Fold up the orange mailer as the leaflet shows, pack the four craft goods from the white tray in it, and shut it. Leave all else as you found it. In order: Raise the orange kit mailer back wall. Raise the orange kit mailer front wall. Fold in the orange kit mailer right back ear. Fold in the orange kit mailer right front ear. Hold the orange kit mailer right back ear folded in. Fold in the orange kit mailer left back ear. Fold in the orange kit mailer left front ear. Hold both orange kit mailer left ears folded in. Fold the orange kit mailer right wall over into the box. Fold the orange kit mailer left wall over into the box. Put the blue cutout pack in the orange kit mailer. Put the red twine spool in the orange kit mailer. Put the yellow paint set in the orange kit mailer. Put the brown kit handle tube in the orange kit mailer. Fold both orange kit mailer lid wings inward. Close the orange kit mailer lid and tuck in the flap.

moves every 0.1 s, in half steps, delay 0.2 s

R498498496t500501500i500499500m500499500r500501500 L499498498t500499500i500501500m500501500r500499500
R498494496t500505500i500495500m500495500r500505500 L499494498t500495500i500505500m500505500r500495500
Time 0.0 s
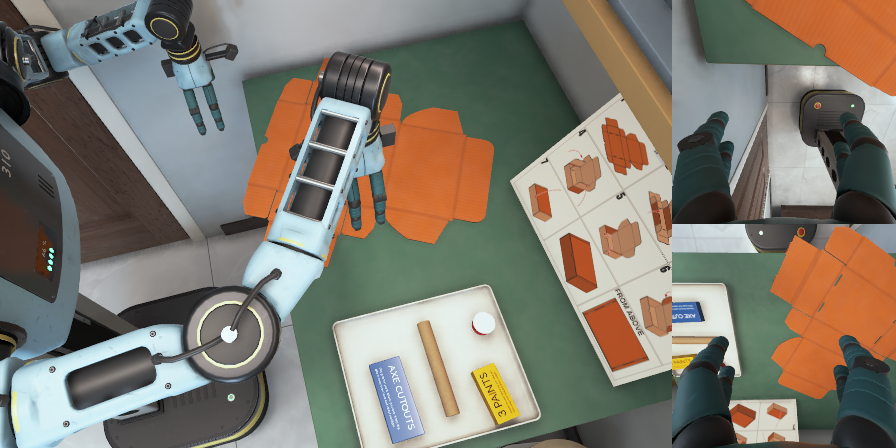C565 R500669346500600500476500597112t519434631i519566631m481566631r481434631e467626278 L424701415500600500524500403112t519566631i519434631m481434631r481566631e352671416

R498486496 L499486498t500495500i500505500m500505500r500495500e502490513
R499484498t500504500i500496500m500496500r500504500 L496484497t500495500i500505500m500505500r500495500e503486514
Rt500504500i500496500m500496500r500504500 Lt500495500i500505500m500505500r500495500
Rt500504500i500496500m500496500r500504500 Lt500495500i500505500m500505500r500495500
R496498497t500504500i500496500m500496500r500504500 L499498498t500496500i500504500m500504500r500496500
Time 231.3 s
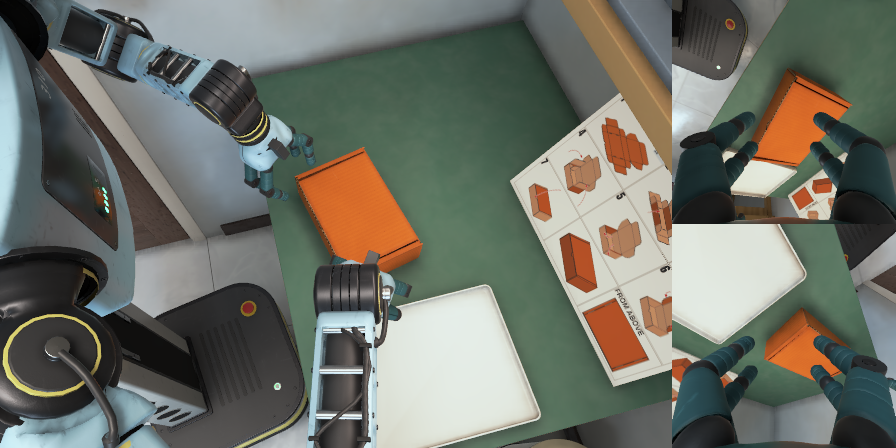C565 R503682308512593534409497540060t519462631i519539631m481539631r481461631e486613216 L471684360527596502559481578060t519538631i519462631m481463631r481538631e400654406

done
